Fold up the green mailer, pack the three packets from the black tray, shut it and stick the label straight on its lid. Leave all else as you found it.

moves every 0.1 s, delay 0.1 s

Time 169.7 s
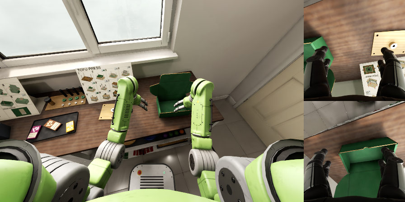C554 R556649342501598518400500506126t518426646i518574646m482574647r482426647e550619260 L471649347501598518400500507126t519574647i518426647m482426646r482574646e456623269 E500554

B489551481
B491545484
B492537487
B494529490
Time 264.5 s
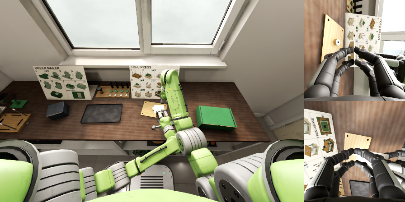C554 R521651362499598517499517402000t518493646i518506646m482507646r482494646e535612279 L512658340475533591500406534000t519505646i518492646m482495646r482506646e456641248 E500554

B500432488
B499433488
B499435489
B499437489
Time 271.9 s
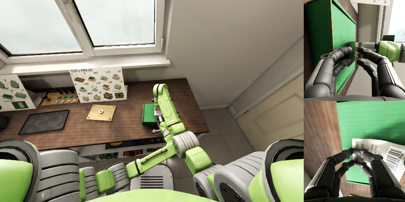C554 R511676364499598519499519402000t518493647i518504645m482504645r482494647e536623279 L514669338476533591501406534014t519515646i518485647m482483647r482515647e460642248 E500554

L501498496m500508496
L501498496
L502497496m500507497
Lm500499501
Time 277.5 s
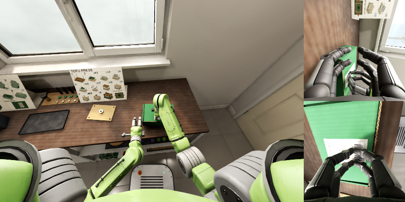C554 R511677345500598519499519402000t518493647i518505645m482504646r482493647e540628263 L474668330496534594500406534014t519515646i518484647m482485646r482515647e424634218 E500554

R505489499t500507497i500492497
R512471498499501500500
R525464497501503501500t500508497i500491496m500490496r500512495
R539472493501504501500t500509496i500490495m500489495r500513494
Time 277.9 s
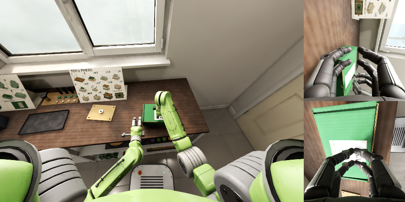C554 R515669344500598518498518402000t518493647i518505646m482505646r482493647e541626262 L474668330496535594500406535014t519515646i518484647m482485646r482515647e424634217 E500554

R547478491502505501500i500490496 L501499498
R549481490502506500500
R549483491502506500500
R548483492502506501500t500505498i500494498m500493498r500508497
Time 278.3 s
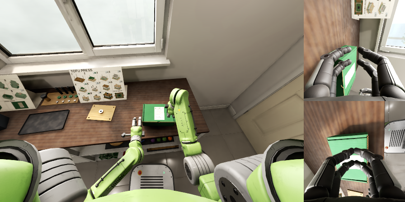C554 R534660341499598521490521403000t518494647i518505646m482505646r482494647e545624256 L474668330496535594500406535014t519515646i518484647m482485646r482515647e424634217 E500554

R548483492502506501500t500504498i500495498m500495498r500507497
R545484492502505500500
R529490495t500504498i500495498r500507497
R511496498i500496498
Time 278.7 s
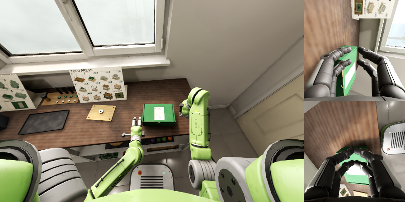C554 R553654337499597524482524405000t518493647i518505646m482505647r482493648e548622251 L474668330496535594500406535014t519515646i518484647m482485646r482515647e424634217 E500554

Rt500504498r500506497
Rm500495498
hold
Rt500503498m500496498
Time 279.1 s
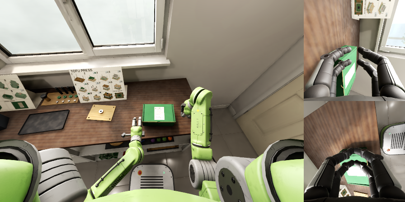C554 R554653337500597524482524404000t518493647i518506646m482505647r482493647e549622251 L474668330496535594500406535014t519515646i518484647m482485646r482515647e424634217 E500554

R501500499r500506497
R501500500i500496498
R501500500
hold
Ri500497499m500496498r500505497
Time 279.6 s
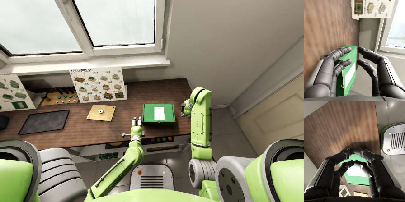C554 R554654338500597524482524404000t518493646i518505646m482506646r482493647e549622251 L474668330496535594500406535014t519515646i518484647m482485646r482515647e424634217 E500554

hold
Rt500501499i500500499m500499499r500502498e500505501 L497497498t500506500i500495499m500494500r500506500e497505496
Rt500490500i500511501m500511501r500490500 L491492494t500512500i500489499m500488500r500511500
Rt500478500i500524501m500524501r500478500 L487489492t500516500i500484500m500484500r500516500
Rt500476500i500526501m500527500r500475500 L486487491t500518500i500482500m500482500r500518500
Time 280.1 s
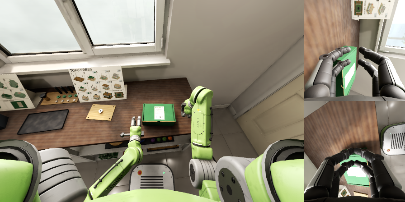C554 R554652337500597524482524404000t518491646i518507646m482507646r482492646e549621252 L472665329496535594500406535023t519520646i518481646m482481646r482520647e422633215 E500554

Rm500519500 L486488491
Ri500509500r500491500 L486488491501500500500i500492500m500492500
Rt500499500 L486488492
Ri500500499m500501500 L486488492
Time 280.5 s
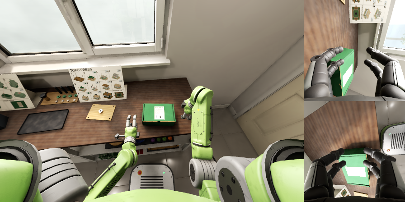C554 R554652338500597524482524404048t518468646i518532647m482532647r482468646e549621252 L467660326496535594500406535057t519537646i518464646m482464646r482536647e420629209 E500554

Ri500499500m500499500r500501500 L486488492
Rm500499500 L486488492e501493481
L490491493
Rt500501500m500499500r500501500 L495495496
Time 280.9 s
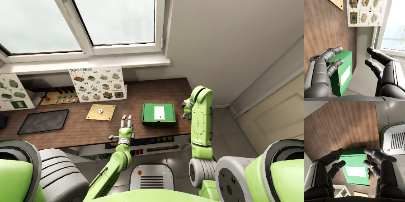C554 R554651338500597524482524405048t518468646i518532647m482532647r482468647e549621252 L460654322496534594500406534059t519538646i518463647m482463646r482537647e420624201 E500554

hold
hold
hold
hold
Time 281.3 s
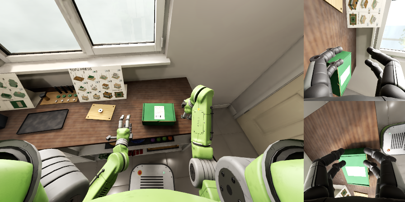C554 R554651338500597524482524404047t518469646i518531647m482531647r482469647e549621252 L459653321496534594500406534059t519538646i518463647m482463646r482537647e420623199 E500554

hold
hold
hold
hold
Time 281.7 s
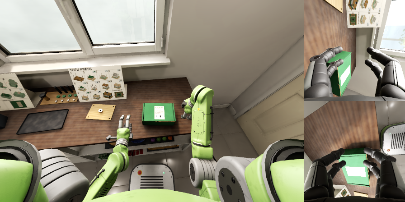C554 R554651338500597524482524404047t518469646i518531647m482531647r482469647e549621252 L459653321496534594500406534059t519538646i518463647m482463646r482537647e420623199 E500554

hold
hold
hold
hold
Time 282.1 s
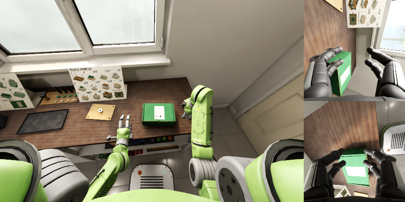C554 R554651338500597524482524404047t518469646i518531647m482531647r482469647e549621252 L459653321496534594500406534059t519538646i518463647m482463646r482537647e420623199 E500554

done
